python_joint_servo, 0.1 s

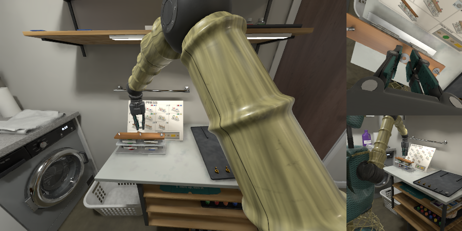R joints 146 -12 19 82 -2 -62 23, 787 71 179, 0 -1 -100, 1 -100 1, 21. Torso joints 457. Base. Camera 141 -16 539, 89 -16 -43, -18 -98 0
arm.servo_j([2.547, -0.216, 0.332, 1.433, -0.027, -1.089, 0.400])
arm.gripper.move(0.021)
torso.move(0.457)
base.move(0.000, 0.000, 0.000)

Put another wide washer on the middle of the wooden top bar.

arm.servo_j([2.532, -0.222, 0.337, 1.426, -0.027, -1.071, 0.408])
arm.gripper.move(0.019)
